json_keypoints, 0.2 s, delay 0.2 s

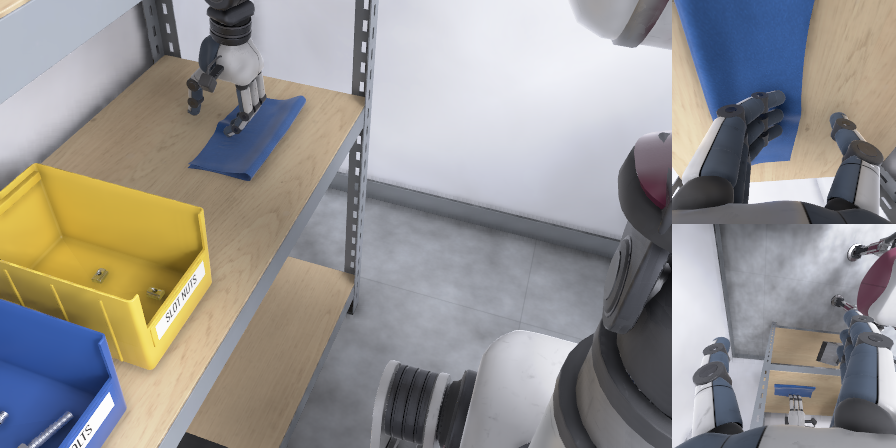R 610 61 845, 0 0 -100, -98 -20 0, 126, tips 0 -75 145, 23 74 147, 0 74 147, -23 74 147. L 484 600 592, 0 10 -99, 0 99 10, 56, tips 0 65 146, 23 -8 147, 0 -8 147, -23 -8 146. Camera -284 152 1185, 69 24 -69, 34 -94 2
{"right": {"points": [610.2, 61.2, 964.6, 681.3, 75.9, 844.3, 538.3, 46.2, 844.9], "thumb": [0.0, -75.3, 145.1], "index": [23.0, 73.6, 146.7], "middle": [0.0, 73.6, 146.7], "ring": [-23.0, 73.6, 146.7]}, "left": {"points": [484.5, 587.1, 711.8, 484.6, 637.3, 596.4, 484.2, 561.8, 588.5], "thumb": [0.0, 65.3, 145.5], "index": [23.0, -8.3, 146.6], "middle": [0.0, -8.4, 146.7], "ring": [-23.0, -7.9, 146.5]}}

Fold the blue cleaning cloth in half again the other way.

{"right": {"points": [610.2, 61.3, 964.6, 681.3, 76.0, 844.3, 538.3, 46.2, 844.9]}, "left": {"points": [478.8, 585.1, 730.1, 487.7, 635.9, 614.8, 475.6, 558.5, 606.7], "thumb": [0.0, 68.8, 145.1], "index": [23.0, -8.0, 146.5], "middle": [0.0, -8.0, 146.5], "ring": [-23.0, -8.0, 146.5]}}
